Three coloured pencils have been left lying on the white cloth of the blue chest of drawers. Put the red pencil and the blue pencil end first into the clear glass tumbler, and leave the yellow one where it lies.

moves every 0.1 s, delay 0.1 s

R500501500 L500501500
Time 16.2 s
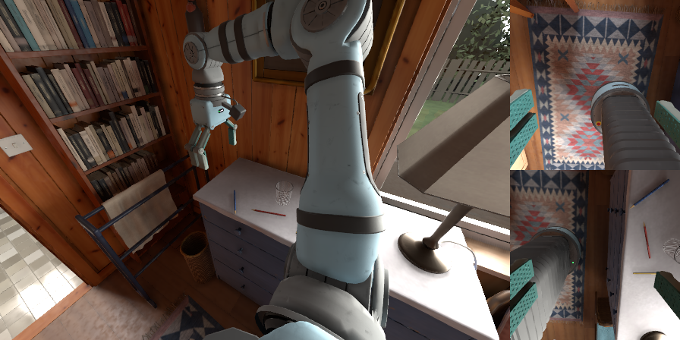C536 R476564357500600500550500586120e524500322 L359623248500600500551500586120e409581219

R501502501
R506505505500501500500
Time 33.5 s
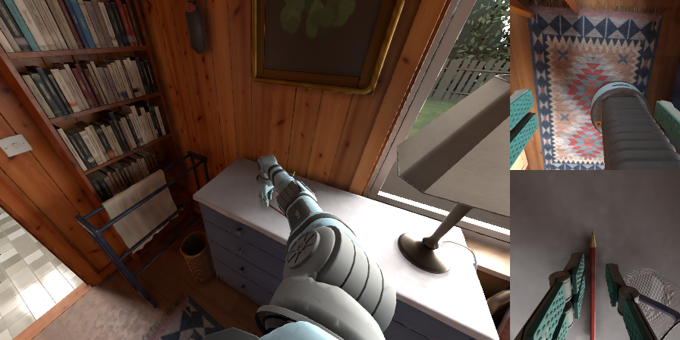C536 R514657408504598519568483572024e527590340 L359623248500600500551500586120e409581219

R500508500
R500506500
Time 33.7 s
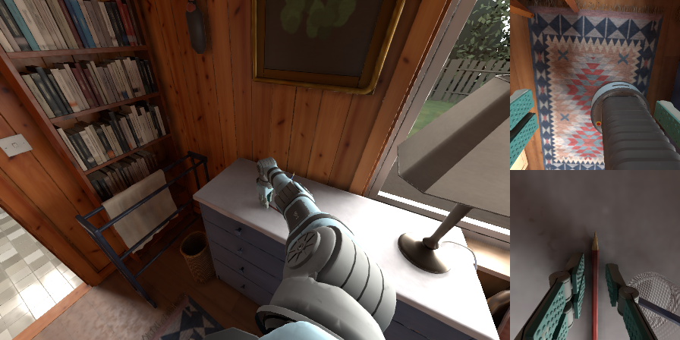C536 R514658409504598520568483571024e526591340 L359624248500600500551500586120e409581219

hold
hold
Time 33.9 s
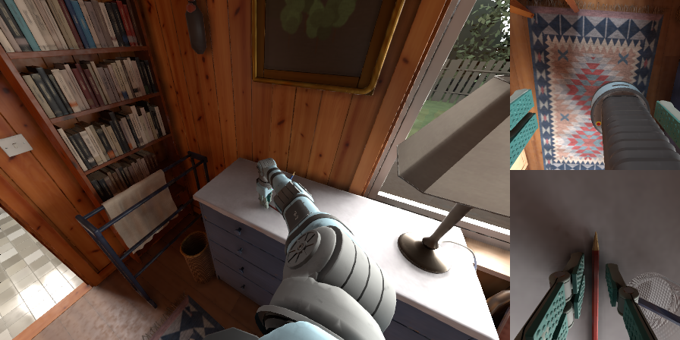C536 R514658409504598520568483571024e526591341 L359623248500600500551500586120e409581219

hold
R501504501500500500476
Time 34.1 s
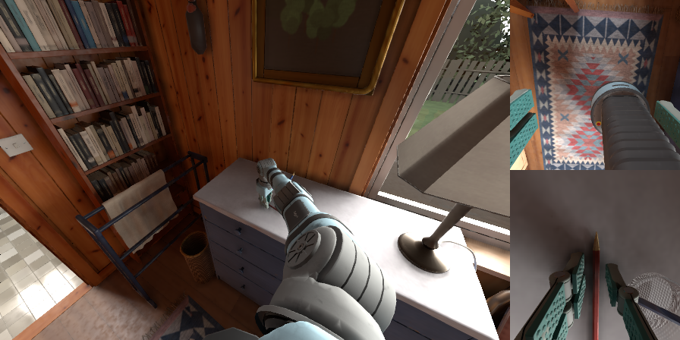C536 R514658409504598520568483571024e526591340 L359624248500600500551500586120e409581219

hold
hold
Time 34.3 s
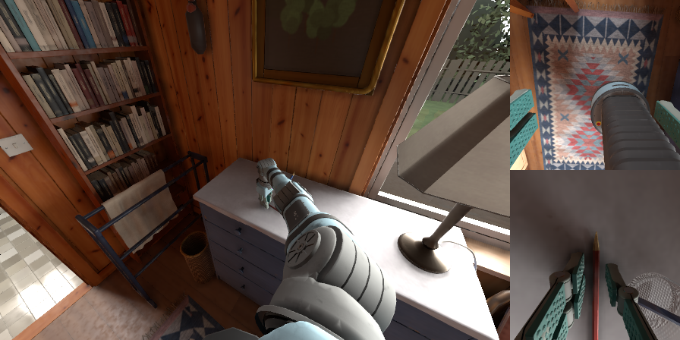C536 R514658409504598520568483571014e526591341 L359624248500600500551500586120e409581219

hold
hold
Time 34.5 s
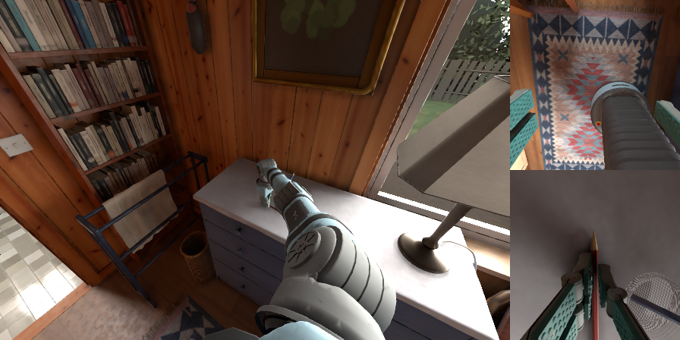C536 R514658409504598520568483571006e526591341 L359623248500600500551500586120e409581219

hold
R500501501
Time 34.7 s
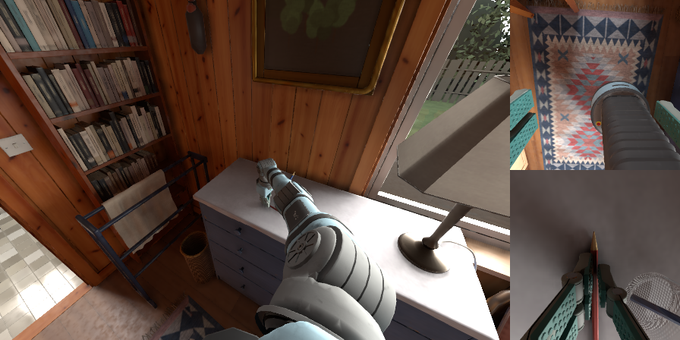C536 R514658409504598520568483571006e526591340 L359623248500600500551500586120e409581219

R499488503500501500500
R499472505500502500500
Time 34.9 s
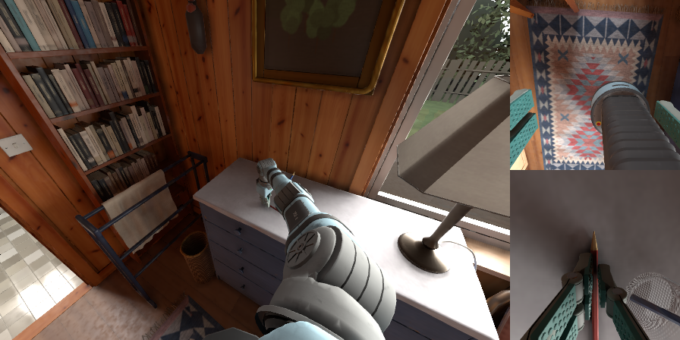C536 R514656409505598520568482571006e527591340 L359623248500600500551500586120e409581219

R502457506501505500500
R508449506503510498500
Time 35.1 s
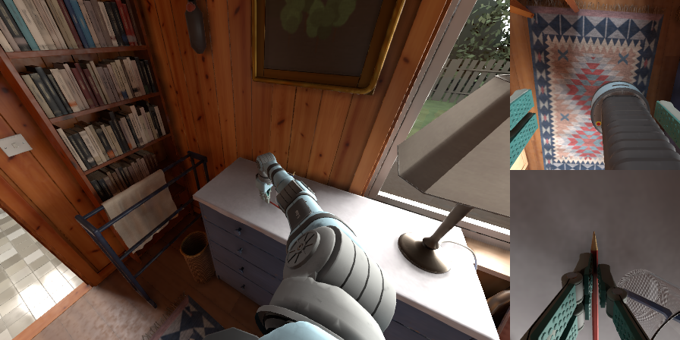C536 R514648410505598521570481569006e530588341 L359623248500600500551500586120e409581218

R517448505506517495500
R525450504509524492500
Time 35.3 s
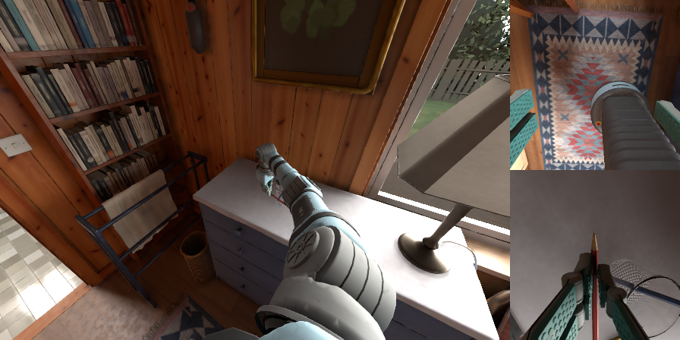C536 R517637412511596525577476560006e533585342 L359623248500600500551500586120e409581219

R529460503513528490500
R529468503517530490500
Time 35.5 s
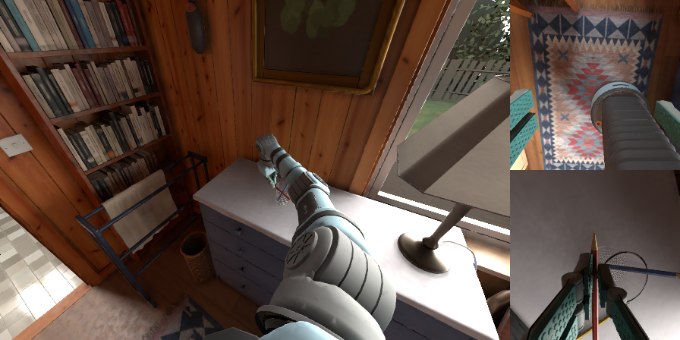C536 R522627412523593530585466541006e537583342 L359623248500600500551500586120e409581219

R526475504520530492500
R523479504522528494500
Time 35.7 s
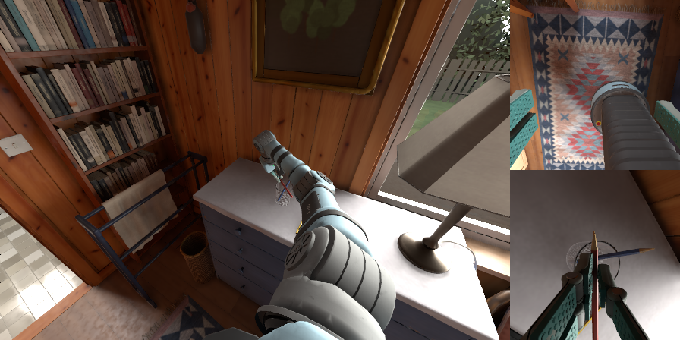C536 R528622413535586537589457516006e540583342 L359623248500600500551500586120e409581219

R521482503525527495500
R519483503527525496500
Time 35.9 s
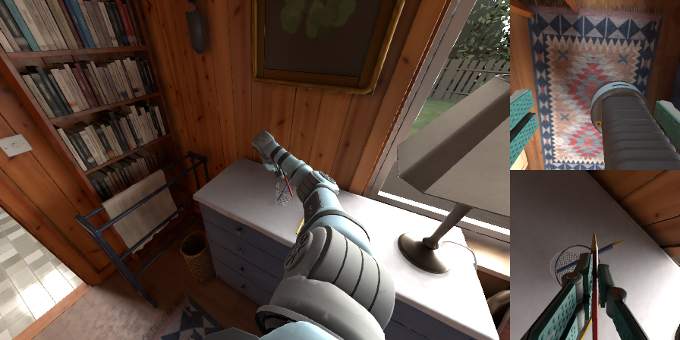C536 R532618414545578543588453492006e542583341 L359623248500600500551500586120e409581219

R516484503529524498500
R513485503531521500500
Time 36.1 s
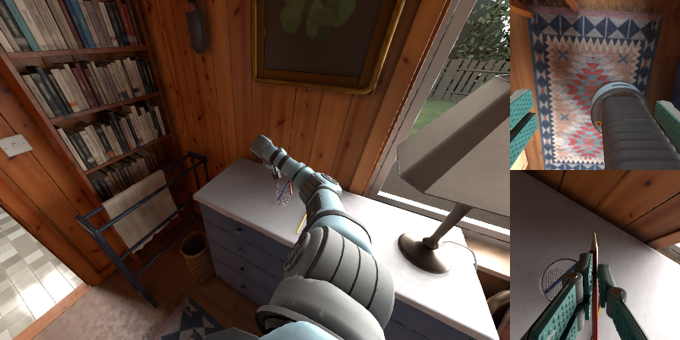C536 R536614415554568550584457467006e543584340 L359623248500600500551500586120e409581219

R511486503532519501500
R509487502533518502500
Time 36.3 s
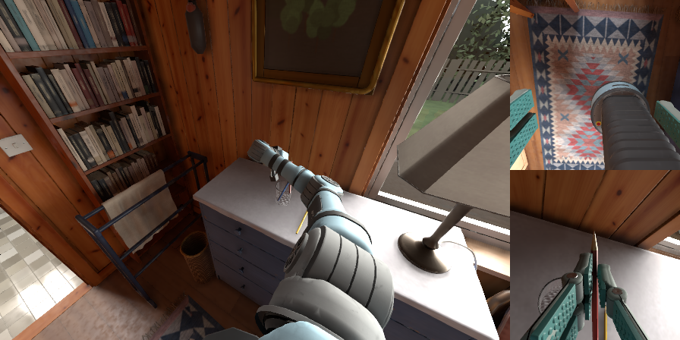C536 R538611415561556556579467448006e544586339 L359623248500600500551500586120e409581219

R507488501534517501500
R504490499533515500500
